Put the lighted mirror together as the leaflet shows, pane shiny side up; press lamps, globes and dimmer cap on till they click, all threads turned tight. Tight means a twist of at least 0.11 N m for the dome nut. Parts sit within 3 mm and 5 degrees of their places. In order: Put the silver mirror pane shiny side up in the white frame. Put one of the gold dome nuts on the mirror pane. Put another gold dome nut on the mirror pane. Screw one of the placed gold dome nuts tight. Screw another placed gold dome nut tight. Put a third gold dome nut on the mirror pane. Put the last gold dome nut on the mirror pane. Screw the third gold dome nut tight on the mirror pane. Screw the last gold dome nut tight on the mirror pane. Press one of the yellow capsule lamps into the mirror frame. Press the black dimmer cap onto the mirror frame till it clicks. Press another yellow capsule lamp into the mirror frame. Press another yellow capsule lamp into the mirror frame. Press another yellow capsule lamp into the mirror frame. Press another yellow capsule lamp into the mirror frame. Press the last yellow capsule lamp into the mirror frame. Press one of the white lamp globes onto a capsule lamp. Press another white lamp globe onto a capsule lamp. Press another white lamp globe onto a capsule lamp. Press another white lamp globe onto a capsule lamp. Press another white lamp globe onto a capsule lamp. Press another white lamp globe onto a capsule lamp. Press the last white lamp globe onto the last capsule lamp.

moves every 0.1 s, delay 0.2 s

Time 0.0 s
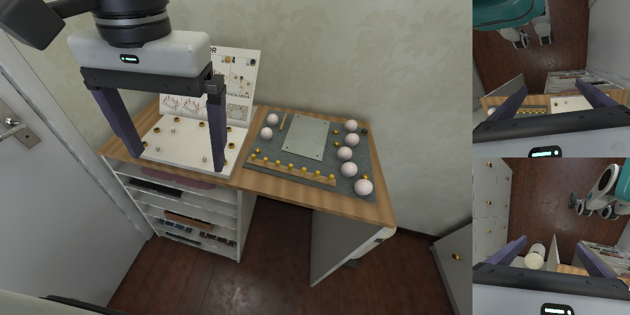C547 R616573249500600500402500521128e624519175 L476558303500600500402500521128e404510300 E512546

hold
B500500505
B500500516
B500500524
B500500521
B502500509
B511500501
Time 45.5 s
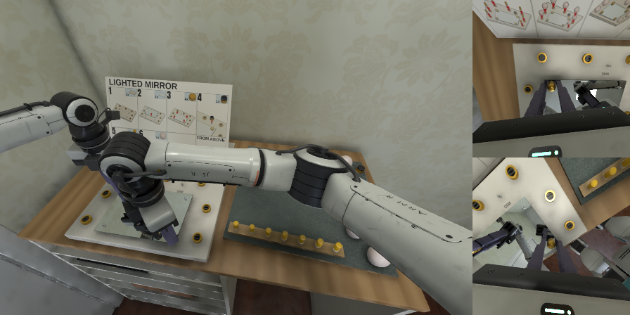C544 R459619302500600500575500434029e533562303 L419619337501600500598499521029e388541269 E489544

R500501500500446500500 L500500500500446500500
R500500501500447500500 L501499500500447500500
R500500500500447500500 L501500500500447500500e501498501
R500500499499446500500 L500500500500446500500
R500500500500446500500 L500500500500446500500
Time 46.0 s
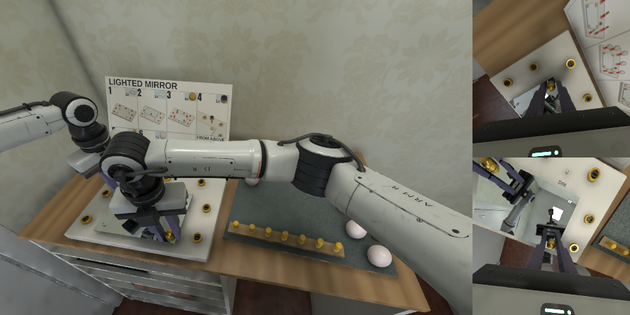C544 R459619303500600500598500520029e534558305 L419619337500600501542499591029e388541268 E489544

R500500500500447501500 L500501500500446500500e500500500
R500500500500447500500 L499500500500447500500
R500499500500446500500 L500499500500447500500
R499499500499446500500 L500500500500446499500e500498500
R500500500499446500500 L500501500500446499500
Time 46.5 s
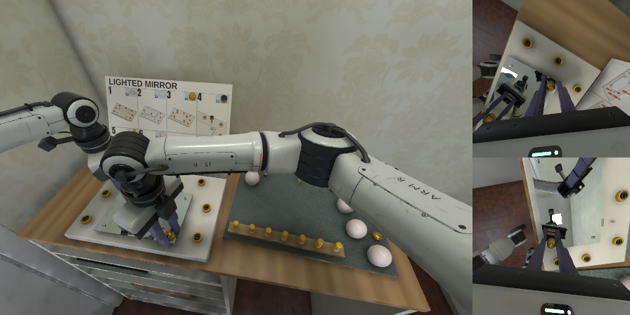C544 R459619303500600500524500597029e534553306 L419619337499600501436499577029e388540269 E489544

R500500500500447500500 L500500500500447500500
R500500500500447500500 L500500499499447500500
R500500500500446500500 L500500500499446500500e501498500
R500500500500446500500 L500500500500446500500
R500500500500447500500 L500499500500447500500
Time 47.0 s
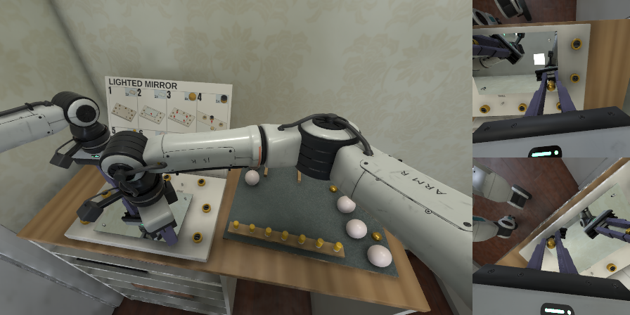C544 R459619303500600500429500571029e534549307 L419619337499600500401499484029e389540269 E489544

R500500500500447500500 L500500500500447500500
R500500500500446500500 L500501500500446500500e501498501
R500500500500446500500e501498500 L500500500500446500500
R500500500500447500500 L500499500500447500500
R500500500500447500500 L500500500500447500500
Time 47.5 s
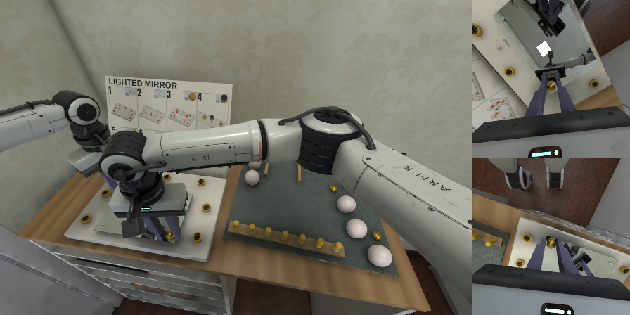C544 R459619303500600500403500475029e534548307 L419619337499600499463499407029e389540269 E489544

R500500501500446500500 L499500500500446500500e499499499
R500500500500446499500 L500500500500446500500
R500500500500450500500 L500500500500450500500
R500500500500469500500 L500500500500469500500
L500500500
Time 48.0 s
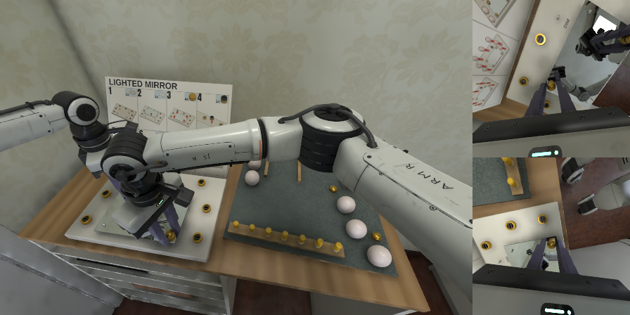C544 R459619303500600500461500408029e533546307 L419619337500600499552499414029e389540269 E489544

hold
R500500500500500500483 L500500500501500500483
hold
hold
hold
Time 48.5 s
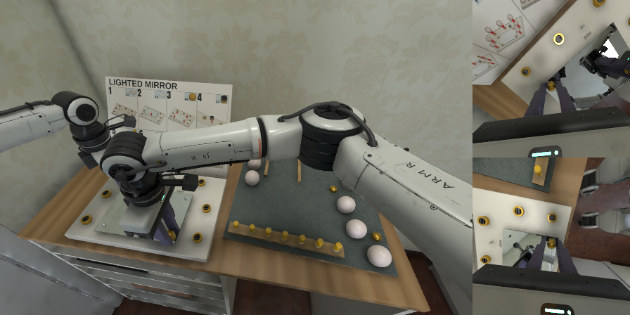C544 R459619303500600500488500401029e533546307 L419619337500600500573500432029e389541269 E489544

hold
hold
hold
hold
R500500501500523500500 L500500500500523500500e500497500
R500500501500546500500 L500500500500546500500
